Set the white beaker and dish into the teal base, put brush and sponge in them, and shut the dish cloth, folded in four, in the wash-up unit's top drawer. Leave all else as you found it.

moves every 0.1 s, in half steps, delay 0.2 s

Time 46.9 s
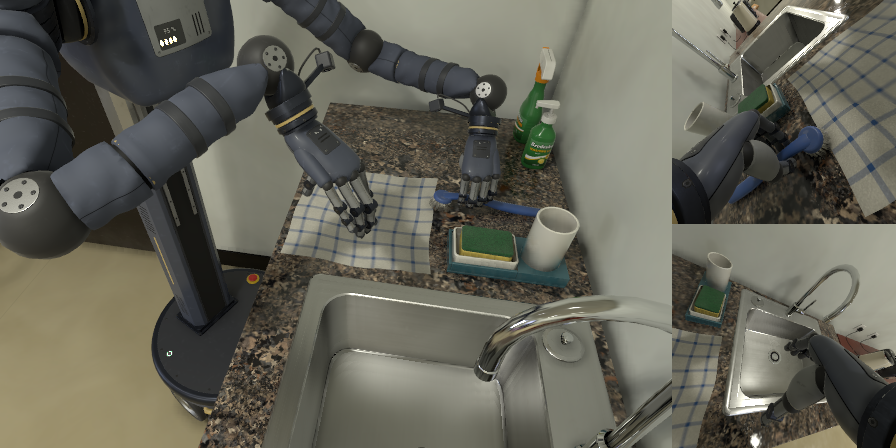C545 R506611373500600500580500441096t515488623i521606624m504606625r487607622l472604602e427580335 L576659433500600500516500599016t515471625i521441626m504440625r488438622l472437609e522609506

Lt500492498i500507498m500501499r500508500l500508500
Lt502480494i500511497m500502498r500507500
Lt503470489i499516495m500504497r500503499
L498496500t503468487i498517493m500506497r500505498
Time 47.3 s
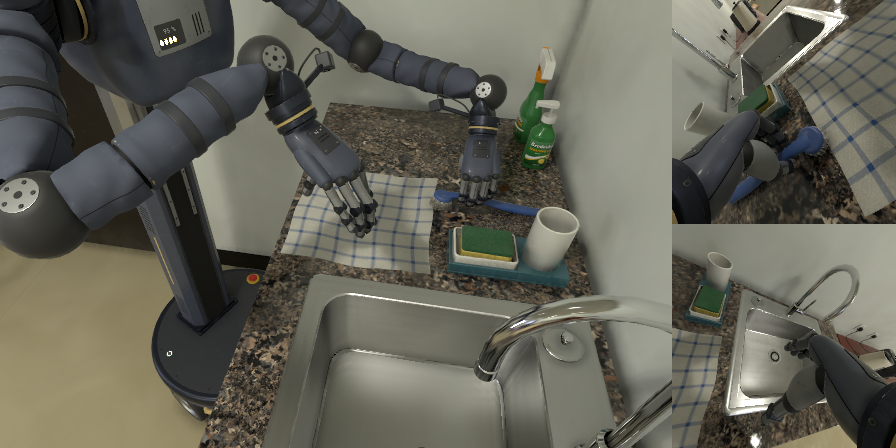C545 R506611373500600500580500441096t515488623i521606624m504606625r487607622l472604602e427580335 L576659433500600500516500599012t515471625i521444626m504444625r488445622l472446609e522609506

L500478500i498518493
L500456500498498502500t502472489r501505498
L502438500498498504500t500482493i501515494m500502499r501507497l501502499
L502432498497496506500t501482492m500502499r501504498l500501500
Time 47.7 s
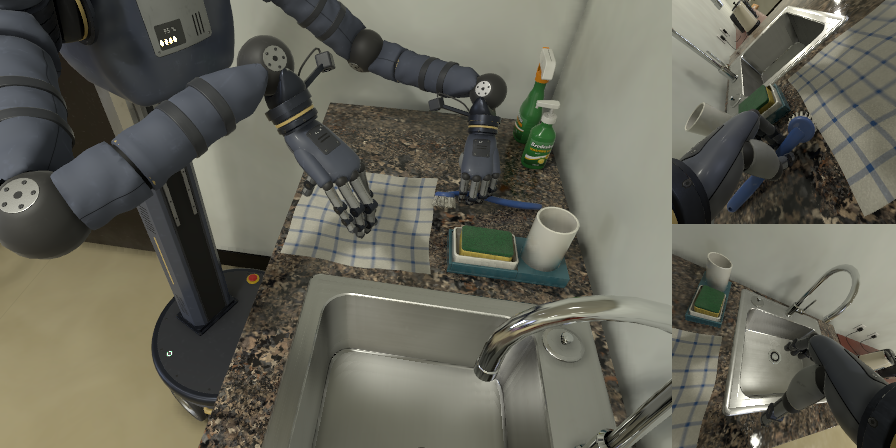C545 R506611373500600500580500441096t515488623i521606624m504606625r487607622l472604602e427580335 L576655433500600500516500599000t517457621i519448625m504449622r487448621l472448609e523608508

L509428491493488511500r500503499
L516430483488482519500t501481491i500517493m500502500
L520442478486480523500l500501500
L523454474484478523500r501503499
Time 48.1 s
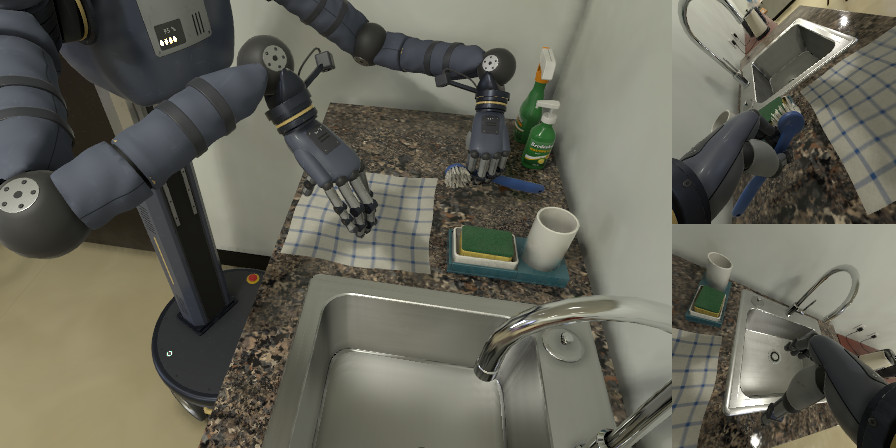C545 R506611373500600500580500441096t515488623i521606624m504606625r487607622l472604602e427580335 L576643433496600496511504599000t517457621i519448625m504450622r488450621l473449609e525605508

L522460476484476523500t501480491m500502500
L520460476484476523500
L520460476484476523500r501504498l501502499
L522460476482476522500t501479490
